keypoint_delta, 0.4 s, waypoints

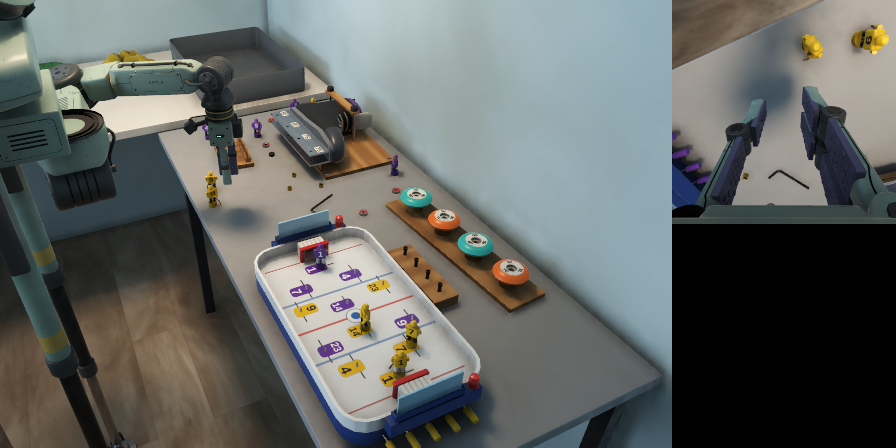R -262 730 1225, 1 100 0, -8 0 100, 34. Base. Camera 1608, 0 59 81, 100 0 0

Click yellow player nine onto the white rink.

R435522598499500502497499502 B500500500
